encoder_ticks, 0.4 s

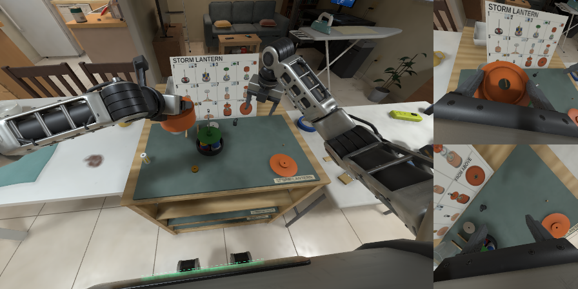R joints 54 25 -36 83 39 -108 -118, 557 -222 979, 21 -6 -98, -55 -84 -6, 82. L joints 70 42 -77 121 28 -72 -113, 522 87 1050, 79 -21 -57, -26 -97 -1, 91. Torso joints 459. Base. Head -6 51. Camera 116 -8 1327, 63 -7 -78, -11 -99 0
2666,2329,1642,2991,2490,818,704,82,2845,2520,1177,3425,2362,1227,758,91,459,0,0,2048,1978,2628

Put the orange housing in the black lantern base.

2666,2329,1642,2991,2491,819,704,82,2924,2367,1196,3361,2410,1118,771,81,459,0,0,2048,1979,2628
